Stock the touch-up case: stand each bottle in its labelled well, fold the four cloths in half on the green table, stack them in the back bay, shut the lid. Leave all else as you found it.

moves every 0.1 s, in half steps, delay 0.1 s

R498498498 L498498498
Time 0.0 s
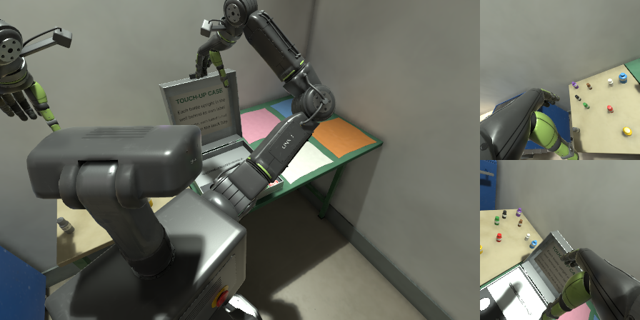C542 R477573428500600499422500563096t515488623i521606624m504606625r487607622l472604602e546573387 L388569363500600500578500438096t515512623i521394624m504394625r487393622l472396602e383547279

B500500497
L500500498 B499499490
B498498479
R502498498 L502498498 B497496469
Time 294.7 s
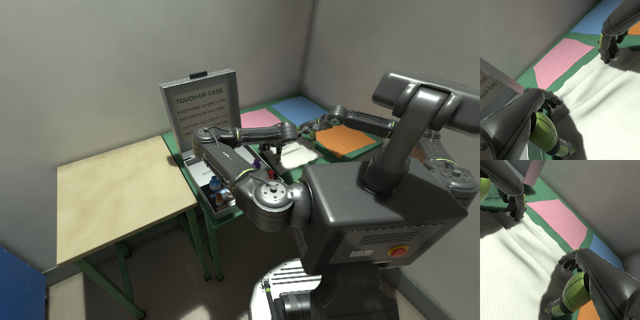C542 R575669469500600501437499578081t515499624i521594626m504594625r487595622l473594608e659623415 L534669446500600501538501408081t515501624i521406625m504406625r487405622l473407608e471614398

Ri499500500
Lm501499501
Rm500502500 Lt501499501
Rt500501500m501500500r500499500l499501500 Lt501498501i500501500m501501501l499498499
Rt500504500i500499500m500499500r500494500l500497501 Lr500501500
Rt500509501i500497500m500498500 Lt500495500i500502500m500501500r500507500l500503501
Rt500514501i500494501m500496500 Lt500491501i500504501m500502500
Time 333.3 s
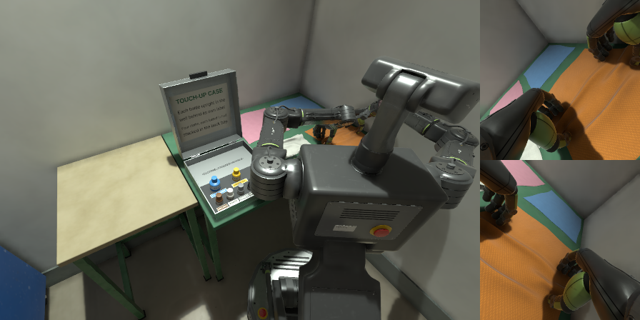C542 R642669497504600503449499586050t514513624i521577625m504577626r488578622l472579609e682621406 L601669476500600500520500402041t514483624i521427625m504426625r488430622l472428609e530616435

Rt502505500i500502501m500502500r500502500l500503500
R498508502 Lt501497500l501501500
R496508504t502503500i500504500m500504500r500504500l501504500 Li500499500
hold
R494508504t502502500i500504500m500505500r500505500l500504500
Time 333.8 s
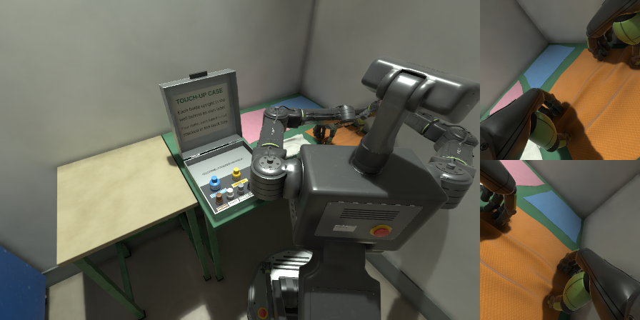C542 R642669498504600503449499586054t515511624i521580625m504580626r488580622l472583610e681621407 L601669476500600500520500402042t514483624i521427625m504426625r488431622l473429609e530616435

R494508504i500503500
R494508504502500502500t502501500i500504500m500505500r500505500l500504500
Rr500503500 Lt501497500
R494508502
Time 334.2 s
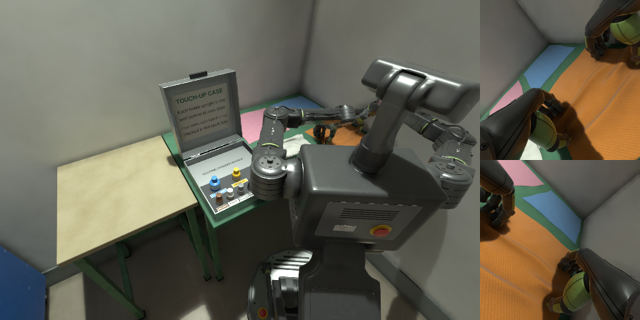C542 R641669499504600504449499586063t515507624i521585625m504585626r488586622l472588610e681621407 L601669476500600500520500402042t514483624i521427625m504426625r488431622l473429609e531616435

R496508502t503504500i500501500
hold
Rl500501500
Rt503506501
Rt503507501
R496506500500500500500
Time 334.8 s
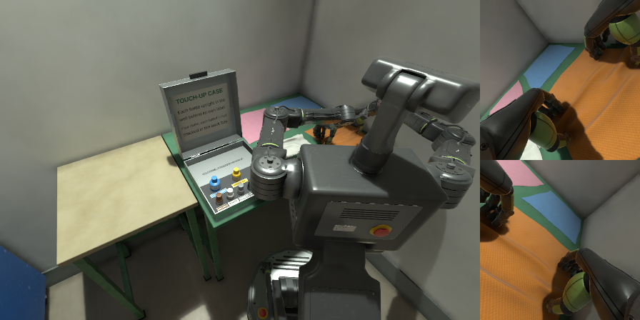C542 R641669499504600504449499586066t515505624i521586625m504586626r487587622l473588609e680622408 L601669476500600500520500402042t514483624i521427625m504426625r488431622l473429609e531616435

R496508500498500498500
Rt503508500
Rt502505500i500499500r500497500l500498500
Rt501507500i500497500m500498500r500494500l500494500
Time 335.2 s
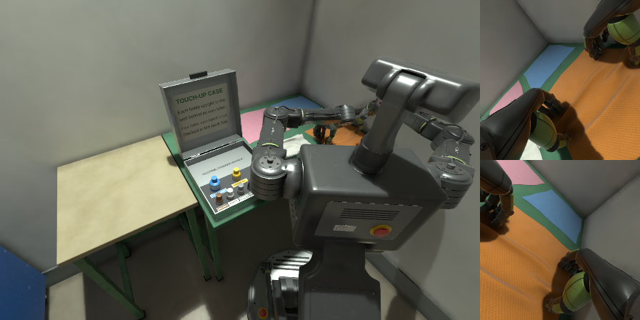C542 R641669499505600502449500586066t515506625i521586625m504586625r487587622l473588610e680621408 L601669476500600500520500402042t514483624i521427625m504426625r488431622l473429609e531616435

Rt500510500i500494500m500497500r500494500
Rt500511500
R498506498t501513500i500494500m500497500r500498500l500499499 Lt501498500i500499500m500499500r500499500l500498500
Rt501514500i500494500m500497500r500498500 Li500498500r500496500l500495500
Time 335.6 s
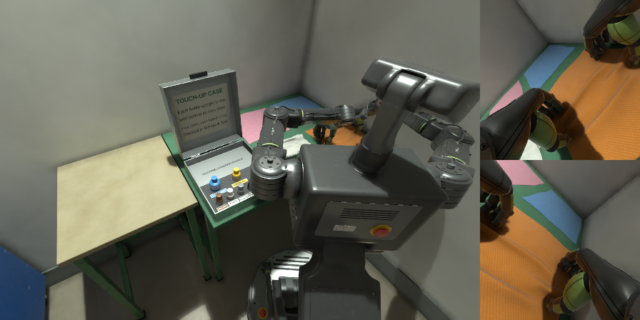C542 R641669499505600503449500586062t514507624i521583625m504584625r488581622l473582610e680621408 L601669476500600500520500402042t514483624i521427625m504426625r488431622l473429609e530616435

Ri500494500m500496500r500497500l500498500 Lt501499500r500494500l500493500
Rt501513499i500494499r500497500l500498500 Lt501498500l500495500
Rt501513499m500497499r500497500l500497500 Lt501497500
Rt501513499i500495500m500497500r500497500l500496500 Lr500502500l500503500
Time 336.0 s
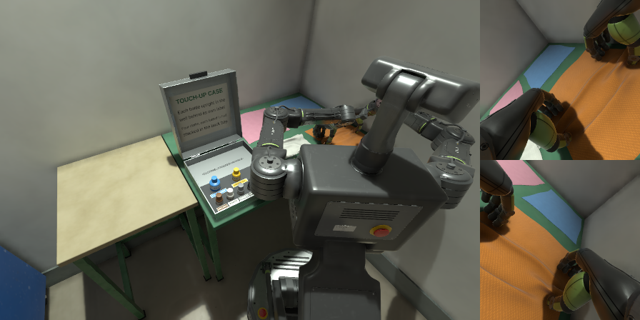C542 R641669499505600502449500586054t514511625i521578625m504580625r488577622l473580609e680621408 L601669476500600500520500402043t514484624i521426625m504425625r487425622l473423609e530616435

Rt501513499i500496500m500496500r500496500l500496500 Lt501493499i500502500m500501500r500505500l500505500
Rt501511499m500497500 Lt501489499i500504500m500502500
Rm500497500r500496500l500496500 Lt501486498i500505500l500503500
Rt501506500i500498500r500497500 Lm500502500
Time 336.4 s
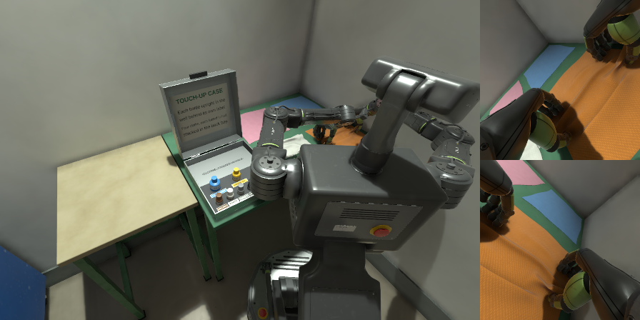C542 R641669499505600502449500586046t514515624i521574625m504576625r488574622l473576609e680621408 L601669476500600500520500402041t514483624i521426625m504426625r488429622l473427609e530616435

Rt501505500i500499500m500499500r500499500l500499500 Lt501487498i500505499m500502500r500502500l500502500
Rt501503500i500502500m500502500r500504500l500504500 Lt501493499i500505499m500503500r500503500l500503500
Rt501501500i500504500m500503500r500507500l500507500 Lt500499500r500504500l500503500
Lt500502501i500502500l500503500
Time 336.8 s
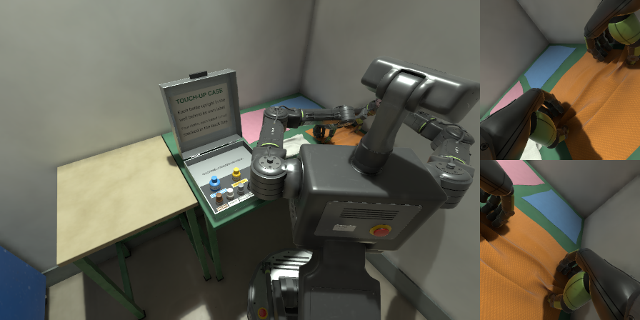C542 R641669499505600502449500586046t514514624i521574625m504576625r488574622l473576609e680621408 L600669477500600501521501402026t515470623i521429625m504429625r488432622l473430609e530616435

Rt501503500i500501500m500499500r500498500l500498500 Lt500503501
Rm499500500 Lt500504501i500501500m500500501r500499500l500499500
Rt501508499i500498500m500499500r500495500l500495500 Lt500507501i500499500m500499500r500495500l500495500
Rt501512499i500496500m500498500 Lt500508502i500498501m500498501r500493500l500493500
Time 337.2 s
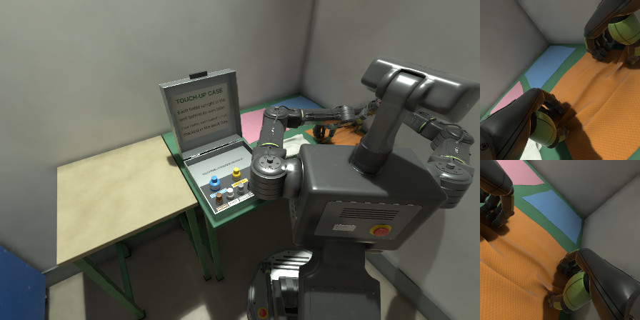C542 R641669499505600502449500586048t514514624i521576625m504577625r488574622l472576609e680621408 L600669477500600502521502402026t515471623i521429625m504429625r488433622l472431609e530616435

Rt501515499i500495500 Lt499509502
Rr500499500 Lt499510502i500498501m500498501
Rt501513498i500495499m500498499r500498500l500498500 Lr500499500l500500499
Ri500496500m500497500r500497500l500497500 Lt500510501r500501500l500501500
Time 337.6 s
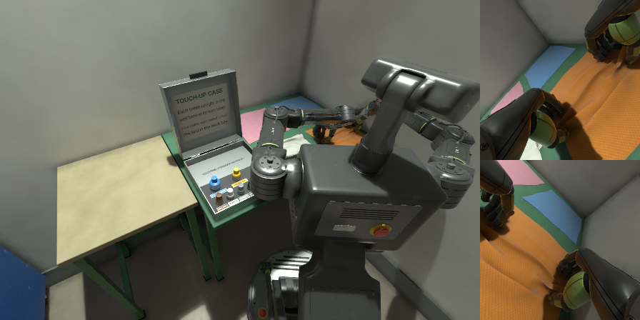C542 R641669499505600502449500586041t514518624i521572625m504575625r488572622l472574609e680621408 L601669476500600501521502402030t515473624i521428625m504428625r488427622l472425609e530616435

Rr500497500 Li500499500m500499500
Rt501511499i500497500m500497500l500498500 Lt500510501
Rt501506500r500497500l500497500 Lt500510501i500499500
Rt500501500m500498500r500497500l500497500 Lt500510501
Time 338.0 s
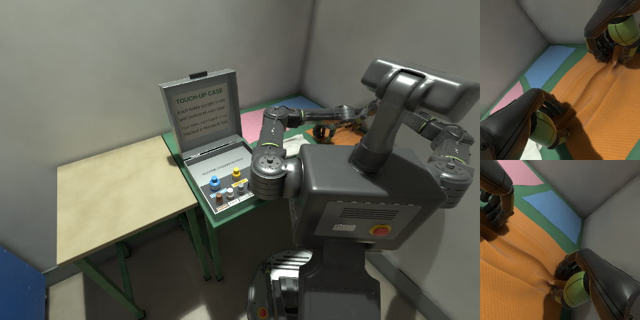C542 R641669500504600503449500586026t515528623i521568624m504571625r488569622l472571609e680621408 L600669477500600501521501402031t515475624i521429625m504429625r488428622l472426609e530616435

Rt500499500r500497500l500497500 Lm500499501
Rr500498500l500498500 Lt500506501r500503500l500503500
Rt500498501i500501500r500501500l501500500 Lt500498500i500502500m500501500r500506500l500506500
Rt500496502i500503501m500501501r500504500l500504500 Lt501493499i500504500m500502500
Rt500494502i500504501m500502501r500506500l500506500 Lt501490498i500505499m500502499
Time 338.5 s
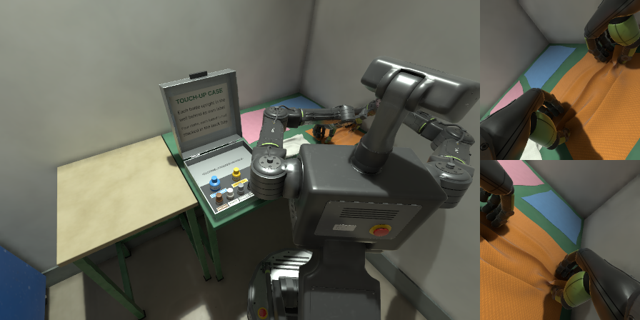C542 R641669500504600503449500586026t515528623i521568624m504570625r488566622l472568609e680621408 L600669477500600501521501402031t515475624i521429625m504429625r488430622l472429609e530616435

Rt500493501m500502500r500505500 Lt501492498m500503499r500502500
Rt500492501 Lt500497499r500502500l500502500
Rt500491501i501503501 Lt499502501i500504500
Rt500490501 Lt499504501i500503500
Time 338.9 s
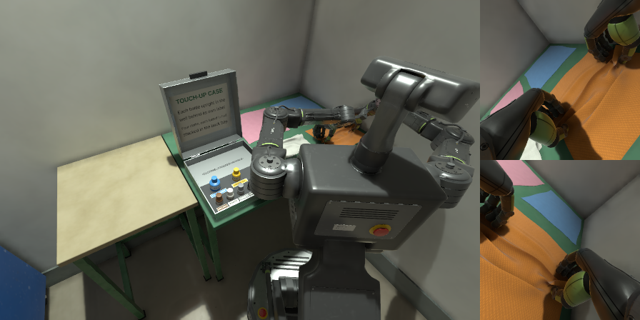C542 R641669500504600503449500586028t515527623i521569625m504571625r488572622l472573609e680621408 L600669477500600502521502402022t516467622i521430625m504431624r488435622l472432609e530616435

Ri501504501 Lt499504501i500502500m500500501
Rt500491501 Lr500501500l500501500
Rt500492501i500504500 Lt500503501
Rt500495501i500501500r500496500l500496500 Lt500503501
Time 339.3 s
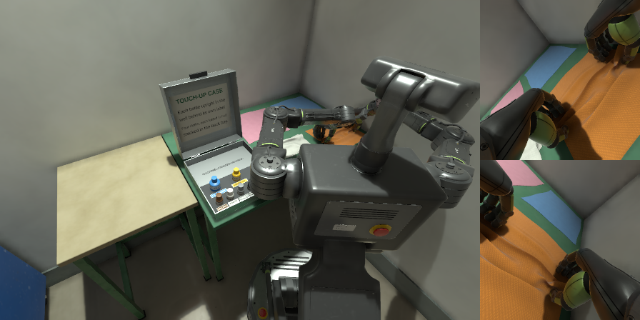C542 R641669500504600503449499586033t515523624i521570625m504572625r488572622l472574609e680621408 L600669477500600502521502402025t515470623i521430625m504432625r488436622l472434609e530616435

Rt500503500i500497500m500499500r500494500l500494500 Lr500499500l500499500
Rt501508499i500494499m500498500r500494500 Lt500504501i500502500r500496500l500496500
Rt501510498i500493498 Lt500505501i500501500r500495500l500495500
Rt501511498i500492498m500498499r500498500 Lt500503501r500498500l500498500
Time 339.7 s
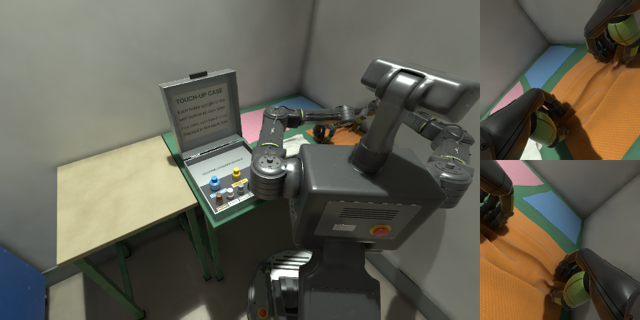C542 R641669499504600503449500586031t515524624i521569625m504570625r488566622l472568609e680621408 L600669477500600502521502402025t515471623i521430625m504432625r488434622l472432609e530616435

Rm500498499l500499500 Lt500499500i500502500m500501500r500503500l500503500
Rr500499500l500498500 Lt500494499i499505499m500502499
Rm500498500r500499500 Lt501491498i499506499m500503499
Rt501509498i500499500r500499500
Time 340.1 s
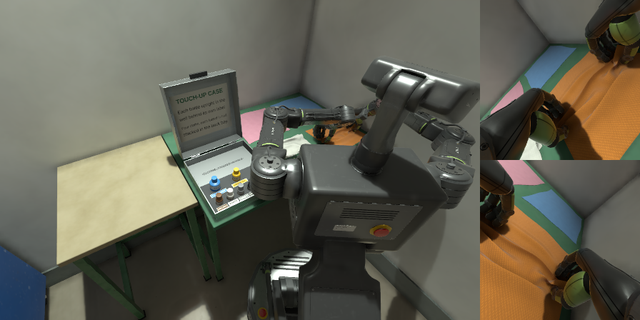C542 R641669499505600502449500586024t515527623i521563624m504568624r488565622l472567610e680621408 L600669477500600502521502402023t515469623i521429625m504432625r488436622l472433609e530616435

Rr500499500 Li500507499m500502500
Ri500499500m500499500r500499500l500499500 Lm500502500r500501500l500501500
Rt501507499i500499500m500499500r500498500l500498500 Li500507499
Lt500498500i500507499l501502500
Rt501507499i500499500m500499500 Lm500501500r500501500
Rt501508498i500498500m500499500r500499500 Li500508499m500501500
